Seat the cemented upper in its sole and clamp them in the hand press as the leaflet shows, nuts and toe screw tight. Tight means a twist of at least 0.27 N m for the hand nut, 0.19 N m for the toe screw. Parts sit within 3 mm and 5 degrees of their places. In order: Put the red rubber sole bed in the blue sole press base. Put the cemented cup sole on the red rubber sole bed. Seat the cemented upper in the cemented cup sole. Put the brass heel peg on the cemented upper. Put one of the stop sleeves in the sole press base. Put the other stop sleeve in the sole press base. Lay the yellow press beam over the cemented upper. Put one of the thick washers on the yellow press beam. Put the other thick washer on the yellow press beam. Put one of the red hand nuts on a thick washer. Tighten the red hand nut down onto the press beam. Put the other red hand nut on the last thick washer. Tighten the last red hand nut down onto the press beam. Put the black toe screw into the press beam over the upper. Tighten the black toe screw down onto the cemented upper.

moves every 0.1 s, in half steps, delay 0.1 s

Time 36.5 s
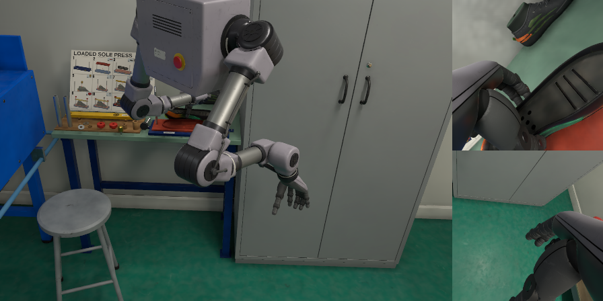C531 R557713513486595474563529572096t515488623i526605624m505606625r484606622l460602603e488638459 L464710681477597503500503400051t515486625i524419626m505420625r488457556l472460551e424661592

L499510482
L500504493
hold
hold
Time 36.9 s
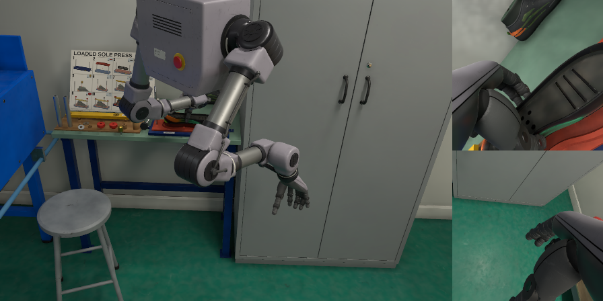C531 R557713513486595474563529572096t515488623i526605624m505606625r484606622l460602603e489638459 L464713676477597501500501400050t515485624i524420626m505420625r488457556l472460551e425661587

L500502500
L498504499502500501500
L498506499
L498506499500502503500
L500508500
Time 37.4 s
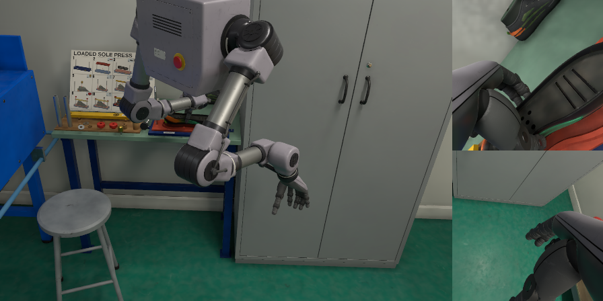C531 R557713513486595474563529572096t515488623i526605624m505606625r484606622l460602603e489638459 L464714676477597502500502400050t515485624i524420626m505420625r488457556l472460551e425661587

L500512500502500501500
L500516500t500486498i500508499
L500516500
hold
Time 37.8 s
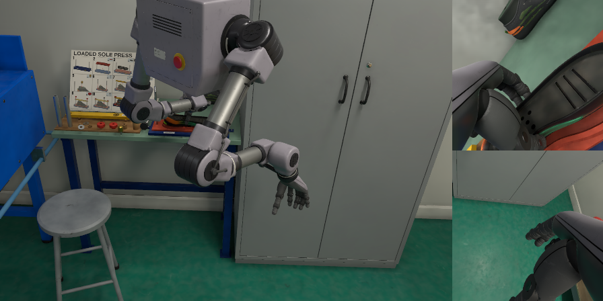C531 R557713513486595474563529572096t515488623i526605624m505606625r484606622l460602603e489638459 L464716676476597502500502400050t515485624i523420626m505421625r488457556l472460551e425661586

L500502500
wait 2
L500500500t501493499i500504499m500503499
Lt501500500i500499500m500501500
Lt500501500m500499500
